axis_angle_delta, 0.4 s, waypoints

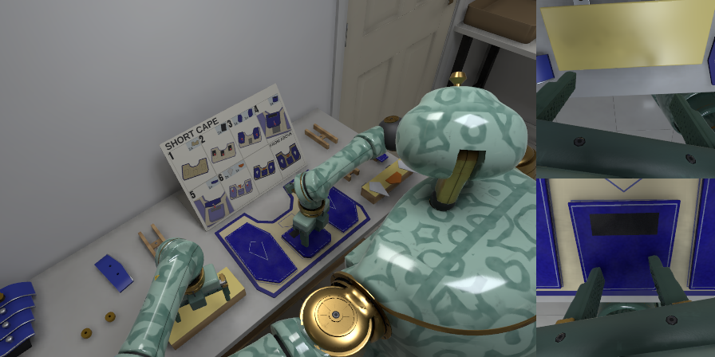R 381 1 841, -1 1 -100, 22 -97 -1, 53. L 372 358 915, -1 0 -100, -27 -96 0, 110. Base. Camera -51 420 1746, 56 -38 -74, -63 -78 -8

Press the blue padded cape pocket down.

right position: 0.6 0.1 -1.8; rotation: -0.57 -0.82 0.07 0.5; gripper: 3.2
left position: 0.0 0.0 -0.1; rotation: 0.09 -0.94 -0.33 0.4
base: 0.0 0.0 0.0
